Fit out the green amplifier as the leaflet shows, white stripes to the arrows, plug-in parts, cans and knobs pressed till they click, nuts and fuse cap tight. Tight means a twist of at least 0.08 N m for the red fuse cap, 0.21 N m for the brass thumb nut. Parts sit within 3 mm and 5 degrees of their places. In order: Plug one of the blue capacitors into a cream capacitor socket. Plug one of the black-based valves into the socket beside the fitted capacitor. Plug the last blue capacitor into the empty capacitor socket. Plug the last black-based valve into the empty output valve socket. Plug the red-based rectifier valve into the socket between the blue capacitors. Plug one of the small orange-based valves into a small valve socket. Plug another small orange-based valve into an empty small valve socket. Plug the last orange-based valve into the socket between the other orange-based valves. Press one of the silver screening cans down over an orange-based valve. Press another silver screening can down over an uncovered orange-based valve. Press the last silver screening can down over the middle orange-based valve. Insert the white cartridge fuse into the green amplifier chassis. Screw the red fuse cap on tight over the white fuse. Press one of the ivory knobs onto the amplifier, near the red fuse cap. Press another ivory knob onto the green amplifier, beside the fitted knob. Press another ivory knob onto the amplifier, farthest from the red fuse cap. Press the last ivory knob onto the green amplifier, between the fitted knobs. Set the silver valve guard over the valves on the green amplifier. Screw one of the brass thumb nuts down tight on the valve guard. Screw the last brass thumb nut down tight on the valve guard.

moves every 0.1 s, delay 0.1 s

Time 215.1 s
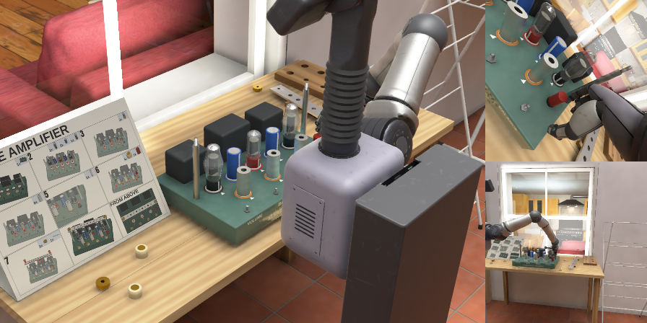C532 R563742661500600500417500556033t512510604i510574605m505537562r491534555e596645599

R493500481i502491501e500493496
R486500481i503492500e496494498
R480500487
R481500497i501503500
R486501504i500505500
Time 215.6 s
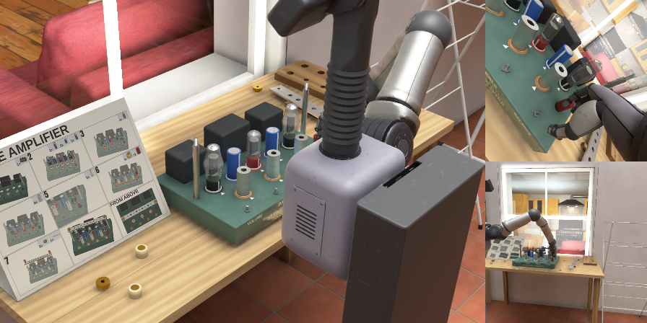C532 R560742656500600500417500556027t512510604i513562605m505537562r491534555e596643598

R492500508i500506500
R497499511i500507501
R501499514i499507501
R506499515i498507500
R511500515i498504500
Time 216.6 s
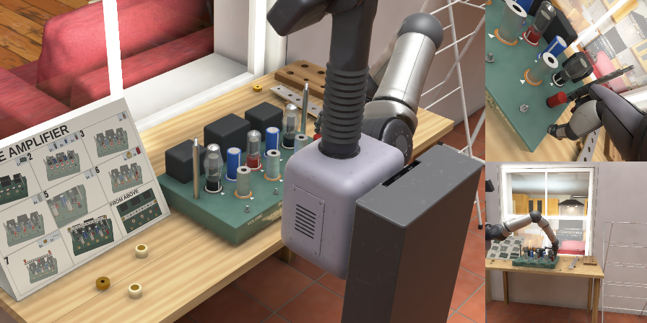C532 R562743662500600500417500556033t512510604i511574605m505537562r491534555e593646601

R500499481i502493500
R493499480i502492500
R487499481i503493500
R487499488i502500500
Ri501503500
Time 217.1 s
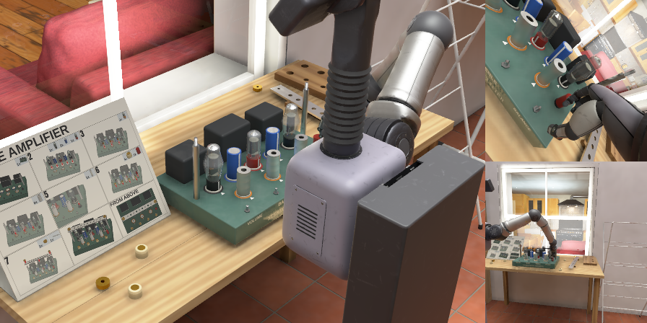C532 R561742656500600500417500556028t512510604i513563605m505537562r491534555e596643598

Ri500504500
Ri500505500
Ri500506500
Ri499506500
R497499500i499507500
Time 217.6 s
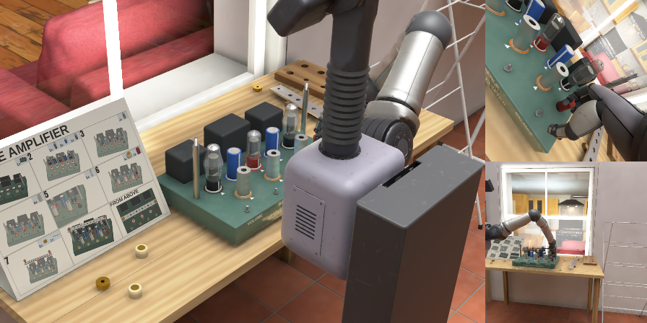C532 R561743655500600500417500555028t512510604i514564605m505537562r491534555e596643598

R495499501i499508501
R492500501
R491500502i498508500
R491500503i498507500
R493499505
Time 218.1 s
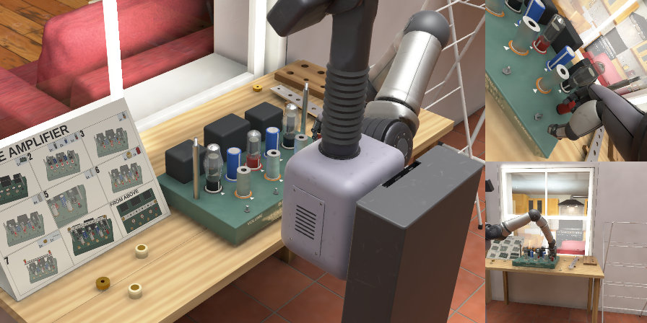C532 R559743655500600500417500555030t512510604i513569606m505537562r491534555e595644598

R495499506
R496499507i498503499
R499499507i498501499
R500499507i499499499
R502499506
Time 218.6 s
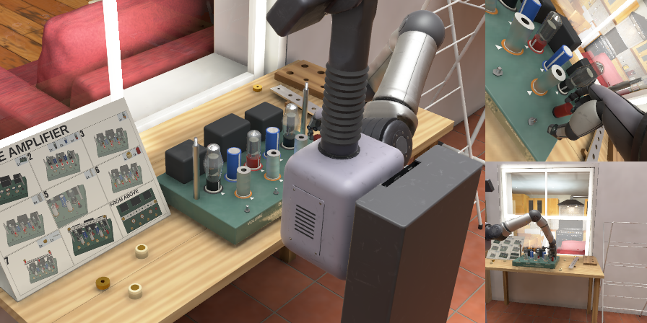C532 R557743658500600500417500555033t512510604i512574605m505537562r491534555e593644600

R503499507i500497500
R504500506i500496500
R505500506i500495501
R506500505i499494501
R506500504i500493500
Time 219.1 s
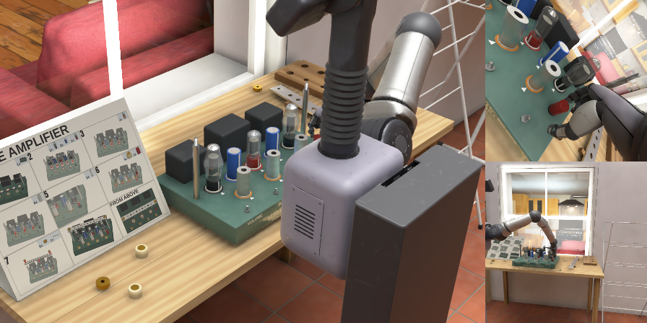C532 R559743661500600500417500555033t512510604i512573605m505537562r491534555e592646601

R507500503i500492500
R508499502i500491500
R508499500
R508499498i501492500
R506499495i502493500
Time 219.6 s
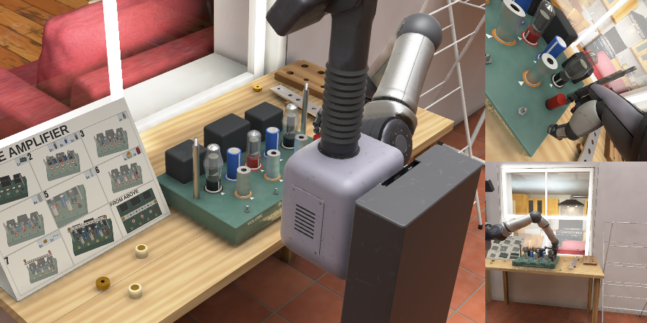C532 R561743663500600500417500556030t512510604i511569605m505537562r491534555e593646601

R505499493
R504499492
R503500491
R502500489i502496500
R500499489
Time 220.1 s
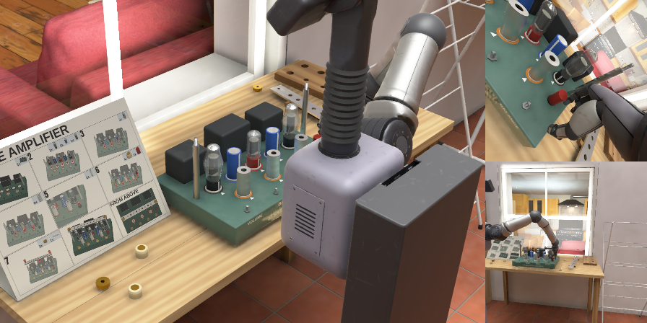C532 R564743661500600501417500556029t512510604i511567605m505537562r491534555e595645600

R498499488i503497500
R496500488i503499500
R495500490i502503500
R494500492i501505500
R493500494i500507500
